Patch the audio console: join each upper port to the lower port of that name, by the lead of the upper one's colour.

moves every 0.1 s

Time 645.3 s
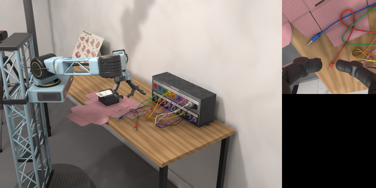C525 R476746758513596475597493523024t500475658i530625657m500523660r470625657e464655662

R493511497500518500500e503507502
R493514498500518500500e503510502
R495513497500519500500e503510501
R494514497500519500500e503511501
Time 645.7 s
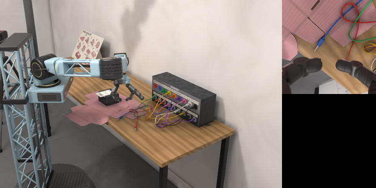C525 R473752756506596472600493497024t500475658i530625657m500523660r470625657e465659663

R495514497500519500500e503511500
R495514497500518500500e502512499
R495514497500518500500e501512498
R495514497500518500500e500512498
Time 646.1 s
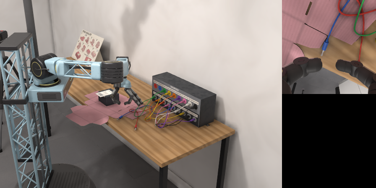C525 R471758755498596472595493470024t500475658i530625657m500523660r470625657e466663663

R495512498500517500500e499510497
R496510498500514500500e499509497
R497507498500510500500
R498504499500506500500
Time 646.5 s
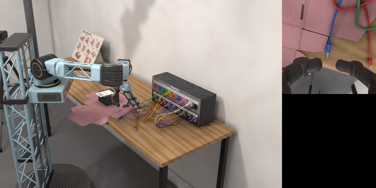C525 R470761754493596472588493453024t500475658i530625657m500523660r470625657e465667662

R499502500500503500500
hold
R500500500
hold
R500501500t500501500m500499500
R501505499500501500500
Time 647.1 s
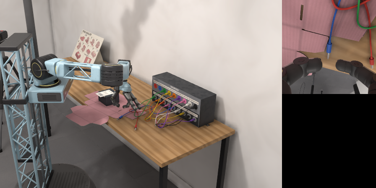C525 R469762754492596472588493452024t500475658i530625657m500523660r470625657e465667662

R501511498500502500500
R502519497500503500500e500514498
R502526497500503500500e501519498
R502527498e501519499
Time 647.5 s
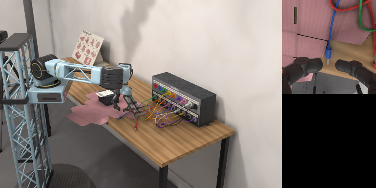C525 R470769753491596473586493449022t500476658i530625657m500522660r470625657e466672661

R501524498500501499500e502514501
R499520500e501513500
R500514500
R500511500
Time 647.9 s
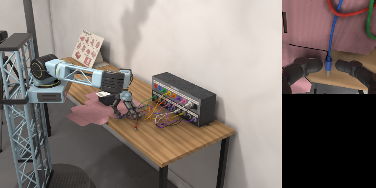C525 R470778753491596473585493448022t500476658i530625657m500522660r470625657e466677662

R501504500
R500503499
hold
Rt500499501
Rt500499502
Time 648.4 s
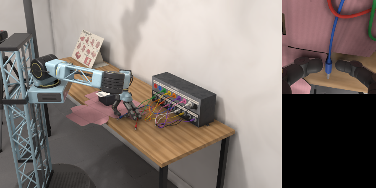C525 R470779753491596473585493448022t500477657i530625657m500522660r470625657e466678662

Rt500500502m500498500
Rt500503501m500495500
Rt500504501m500495500
Rm500495500
Rt500503501m500495500
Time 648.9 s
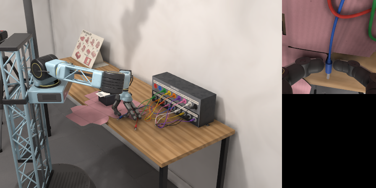C525 R470779753491596473585493448015t500479657i530625657m500518660r470625657e466678662

Rt500503501m500495500
Rm500495500
Rt500503501m500499500
Rt500503501
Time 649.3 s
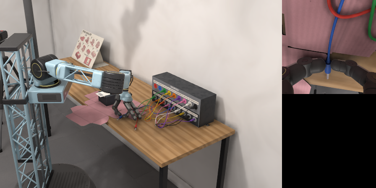C525 R470779753492596473585493448008t500482657i530625657m500513661r470625657e466678662

Rt500504501
hold
R500502499t500501499i500498502m500494497r500498502
Ri500495504r500495504
Rt500501499i500493506m500493497
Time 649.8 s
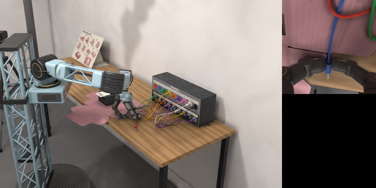C525 R470779753492596473585493448007t500483657i530622660m500513660r470622660e466678662

Rt500502499i500494505m500493497r500496503
Rt500503499i500493505m500493496r500494505
Rt500504499i500494504m500492496r500493505
Ri500494504m500491496r500492506
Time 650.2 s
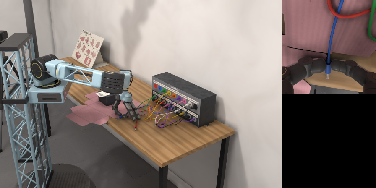C525 R470779753492596473585493448007t500483657i530614665m500513660r470615665e466678662

R500502500t500505498i500495503m500490495
Ri500495504r500495503
Rt500506498i500494504m500489494r500495503
hold
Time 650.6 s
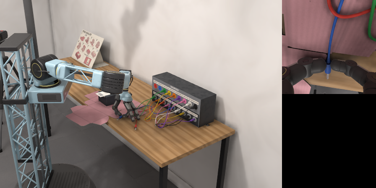C525 R470779753492596473585492448006t500483657i530612667m500513660r470608669e466677662

Rt500507497i500493504m500487493r500496502
R500500500i500492505r500496503
R500498500t500508496i500492505m500486492r500496503
R499493500i500492505m500485492r500496502
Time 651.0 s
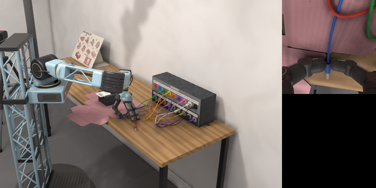C525 R471778753492596473585492448006t500483658i530608669m500512660r470604672e466677662

R499488500t500510495i500492505m500484491
R499482499i500492504r500497502e497491497
R500479500t500507497i500493504m500489494r500494503e497489495
R500480500t500506497i500494503m500490495e498490497
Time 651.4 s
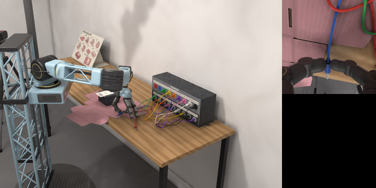C525 R470770753492596473585493448006t500483658i530599675m500512661r470599675e465673661

R501485500i500495502m500491495r500496502
R500494500r500497501
hold
hold
hold
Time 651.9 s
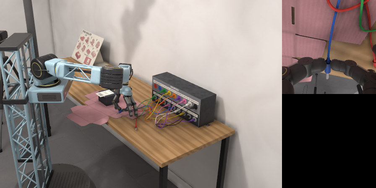C525 R470768753492596473585493448006t500483658i530594676m500512661r470595676e465671661

R499497502500498501500
R498493506500495500500
R497486510500491500500
R496481514500488500500e506490512
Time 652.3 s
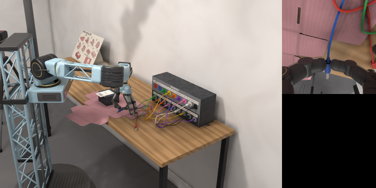C525 R470766754493596472588493452006t500483658i530594676m500512661r470594676e466668663

R495476518500485500500e507488515
R494474520500482500500e508485518
R495473520500481500500e507483518
R496476517500481501500m500490495e506485516
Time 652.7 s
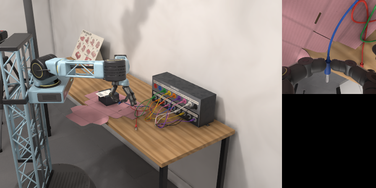C525 R468755763501596472597493477006t500483658i530594676m500512661r470594676e469662670

R499482513500481501500t500507496m500488493e504488512
R502486511500481500500t500508495m500487492e502490508
R504490507500481500500t500509495m500485491e501495506
R505492505500481500500t500510494m500483490
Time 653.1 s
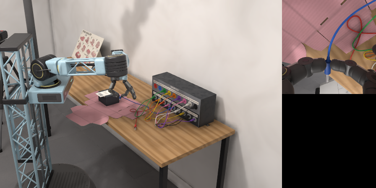C525 R468749767507596472600493500006t500483658i530594676m500512661r470594676e470658674

R506493504500481500500t500511494m500482489
R505495504500481500500e499496499
R506494505500481500500t500511493e498498498
R506494504500481500500e498499497
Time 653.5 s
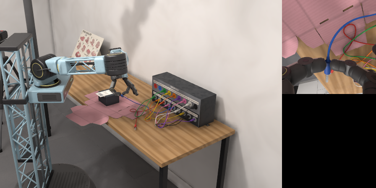C525 R470746769514596475596493528006t500483659i530594676m500512661r470594676e470656673

R506493504500481500500
R506493505500481500500
R506494505500481500500e496497495
R506493505500481500500e496498492
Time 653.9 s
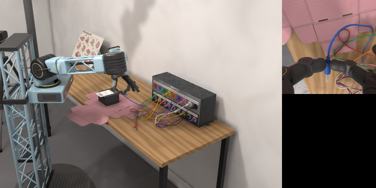C525 R474743771521596481583493556006t500483659i530594676m500512661r470594676e469654672

R505493504500481500500e495499492
R506493503500481500500e495496491
R506495504500481500500e495499491
R506493505501481500500e495498491
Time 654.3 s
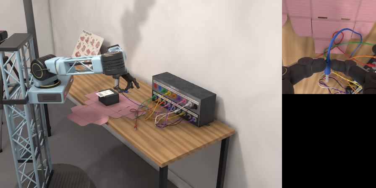C525 R476740773526596487564493576006t500483659i530594676m500512661r470595676e467653669

R505494504500481500500e495500490
R506493504500481500500e494499490
R506495504500481500500e494500489
R506494505501481500500e494501490
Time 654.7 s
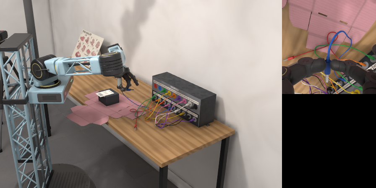C525 R478738775528596493544493589006t500483659i530594676m500512661r470595676e465653665

R507494504500481500500e494502489
R508495503500481500500e494504490
R511496503500481500500e494504489
R514497502500481500500e495504490
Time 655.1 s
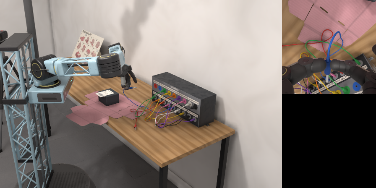C525 R482736777529596502514493599006t500483659i530594676m500512661r470595676e462654661

R517500501499481500500e495506490
R520502500499481500500e496508491
R521503500499481500500e496509492
R522502500499481500500e497508493
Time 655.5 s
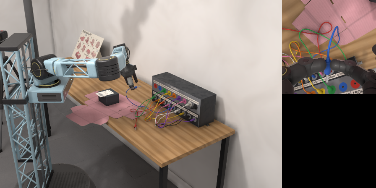C525 R490736778527596508487495599006t500483659i530594676m500512661r470595676e461657658

R522503500499481500500e497509494
R522502500499481500500e498508495
R522502499499481500500e499508496
R522502500499481499500e500508497
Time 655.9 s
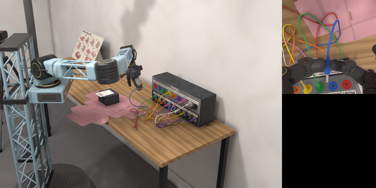C525 R498737778524596513464496593006t500483659i530594676m500512661r470595676e460660656

R522504502499483499500e502509500
R522506504499486499500e504509504
R523508509500489499500e507509509
R523510512500493499500e510510512
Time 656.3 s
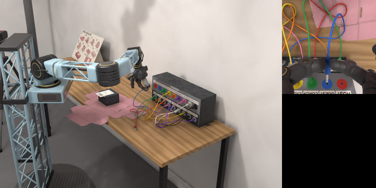C525 R508740780521596517442498581006t500483659i530594676m500512661r470595676e462664657

R521510513e511509515
R518510512e511506516
R513508509t500511493m500484491e508506511
R509505506t500510494m500486492
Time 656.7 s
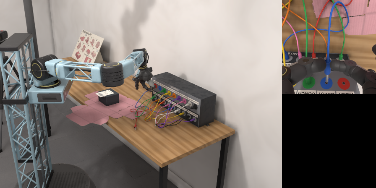C525 R515743784521596517440498580006t500483659i530594676m500512661r470594676e466667663

R504503503t500509495i500499501m500487493r500499500
Rt500506496m500492496r500499501
hold
R500500500500499500500
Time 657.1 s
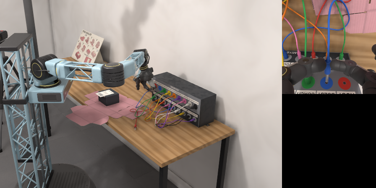C525 R517744785521596518440499580006t500483658i530594677m500512661r470594676e467668664

R500500500
hold
hold
hold
R504500502499500502500t500508495i500502499m500487492r500502498
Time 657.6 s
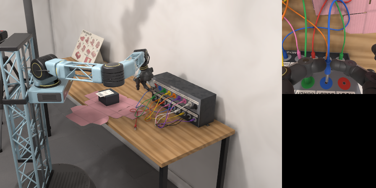C525 R517744785521596518439499580006t500483658i530594677m500512661r470594677e467668664

R508500505497500504500t500510494m500485491r500502499
R512500508495500506500m500484490
R512500510494500507500
R511500508496500506500i500499500r500499500
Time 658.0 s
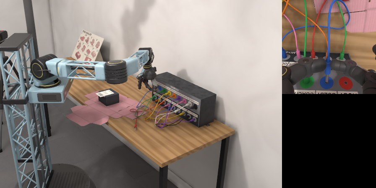C525 R521745788513598512439498580006t500483658i530595676m500512661r470596676e471666672

R509502506498500503500e508504515
R506503504499500501500
R504504504
R504503503
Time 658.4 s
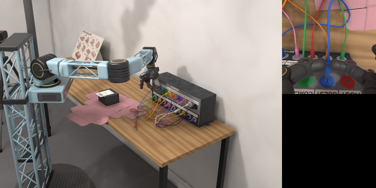C525 R523746790510599510439498580006t500483658i530594676m500512661r470594676e473667677

R504501502
R504500502
R504500504
R505499504
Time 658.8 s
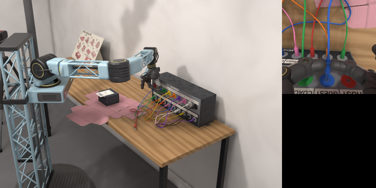C525 R525746791510599510439498580006t500483658i530594676m500512661r470594676e474667678

R505499504
R506499504
R506500505
R506500504t500512493i500501500m500481488
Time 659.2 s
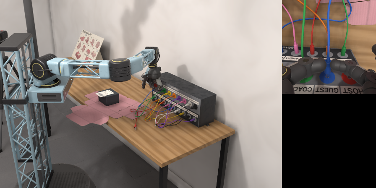C525 R527746793510599510439498579006t500483658i530594676m500512661r470595676e475667680

R504500503t500514492m500478486
R503499502t500516490m500475483
Rt500518489m500473481e500504501
Rt500520487m500470478
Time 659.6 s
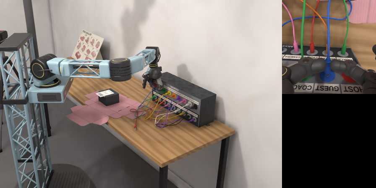C525 R528746793510599510439498579006t500483659i530595676m500512661r470595676e475667681

Rt500520486m500469476
R501499501t500519487m500471479
Rt500509495m500486492
Rt500499500m500499500
Rm500501500
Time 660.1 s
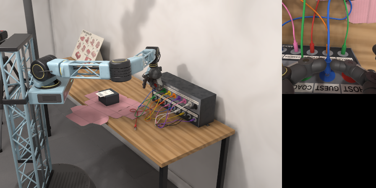C525 R528746793510599510439498579006t500483659i530595676m500512661r470595676e475668681

Rt500499500
Rt500498500m500502500
Rt500497500m500503500
Rt500494500i500505497m500507500r500505498
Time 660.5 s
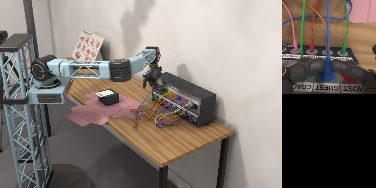C525 R528746794510599510439498579010t500481659i530595676m500514661r470595676e475668681

Rt500494499i500516491m500508499r500513493
Rt500497499i500520489m500506499r500523486
Ri500519488r500528481
Ri500515489r500519486
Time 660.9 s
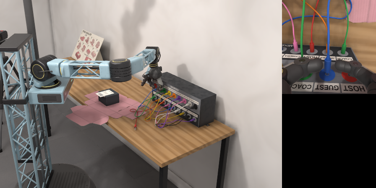C525 R529746794510599510439498579021t500477658i530615665m500521660r470616664e475668681

Ri500506495r500508493
hold
Ri500505496
Ri500505496r500503497
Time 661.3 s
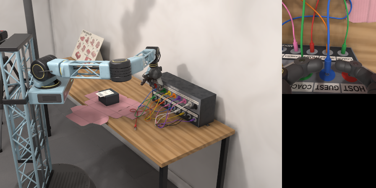C525 R528746794510599510439498580021t500477658i530621660m500521660r470619662e475668681

Ri500505496r500503497
R499500500500499498500r500503497
R499501499500499496500r500503497
R497503498499498492500r500503497
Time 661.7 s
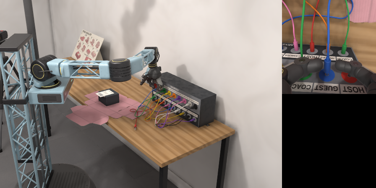C525 R528746794514598510439501579021t500477658i530624657m500521660r470617664e475667681

R497504497498496488500
R495505497498495486500e495493491
R495505497498495486500e495496490
R496504497499495488500r500506495
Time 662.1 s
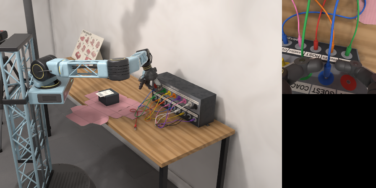C525 R527748792530595509435513575021t500477658i530625657m500521660r470615665e473665677

R497502498500496491500
R498501499500498495500
Rr500505496
Rr500505496
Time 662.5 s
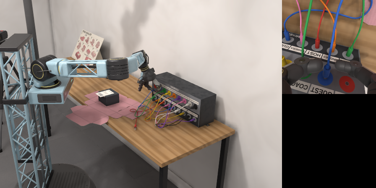C525 R526749792538592510434519573021t500477658i530625657m500521660r470619662e472664675

R500500500r500505496
Rt500501500m500499500r500504496
Rt500504500m500496500r500503497
R501499500t500505500m500495500
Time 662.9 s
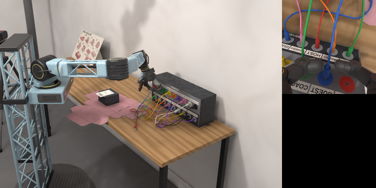C525 R526749792538592510434519573017t500478658i530625657m500519660r470624658e472664675

Rm500495500
Rt500504500m500495500
Rt500503500m500495500
Rt500503500m500495500
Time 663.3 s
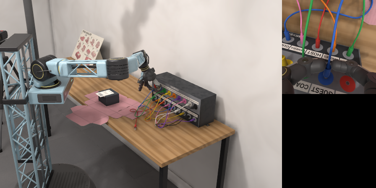C525 R527749792538592510434519573008t500482658i530625657m500514660r470624657e472663676

Rt500504500m500495500
Rt500501500m500495500
R500500501t500504497i500499501m500493496r500499501
R500500502t500511493i500495504m500483489r500493506
R502500503t500517490i500493506m500475482
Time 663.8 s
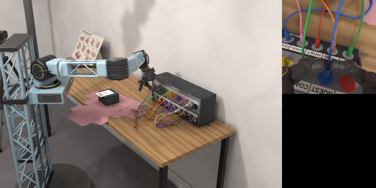C525 R527749792537592510434519573002t500484658i530623658m500510660r470623658e472663676

R503500504t500519488i500493506m500472479r500492506
R505500505i500492506m500472479r500492506
R506501507i500492506r500492506
R507501508i500492506r500492505
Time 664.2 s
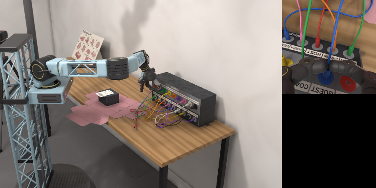C525 R528749793538592510435519573000t500486657i530614666m500509659r470613666e473663677

R507500507t500518489i500492505r500492505
R505499506i500492505r500492505e503504505
R504500506r500492505
Ri500494503r500492505
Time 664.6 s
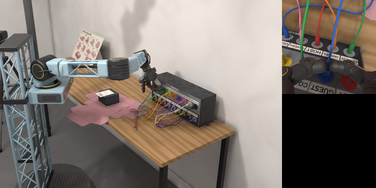C525 R529749794538592509435519573000t500486657i530606671m500509659r470605671e473665678

hold
Ri500495502r500496502
Ri500495502r500499500
Ri500495502r500499500
R502500504i500496502r500499500
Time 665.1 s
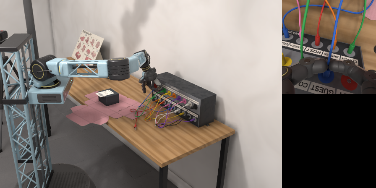C525 R529749794538592510435519574000t500486657i530597675m500509659r470598675e473665678

R500499503m500472480r500497501
R499499502t500515491i500503499m500477484r500502499
R498499502t500504497i500516491m500492494r500516491
Rt500494501i500517491m500508500r500524485
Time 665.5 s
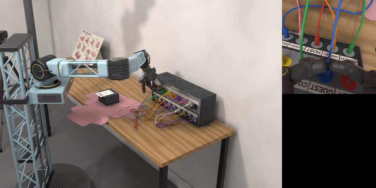C525 R529749794538592510435519573000t500485657i530600674m500509659r470600674e473664678

Rt500492502i500520487m500512501r500521486
R499499500t500492501i500516489m500514501r500515488
Rt500493501i500511491m500509501r500509493
R499498498t500496500i500507494m500503500r500505496
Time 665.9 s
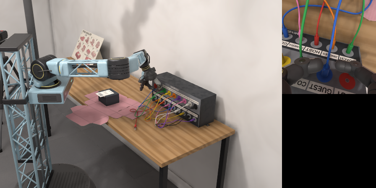C525 R528748794538592510434519573022t500476658i530622659m500522660r470624657e473664678

R498496498t500499500m500499500
Rt500501500i500503497
R499498499
hold
